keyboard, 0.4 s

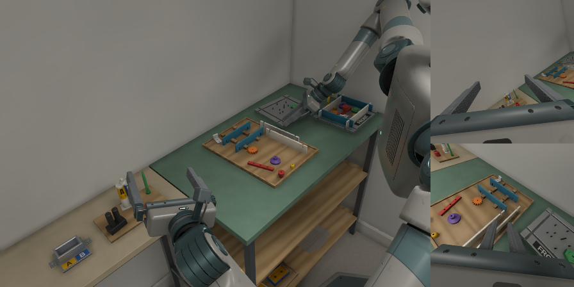R 240 807 1240, -68 72 13, 18 0 98, 29. L -167 488 561, -40 7 91, 88 30 36, 128. Base. Camera 901, -5 59 81, 100 9 0

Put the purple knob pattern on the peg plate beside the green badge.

R> a31 f1 s80 q15 j5
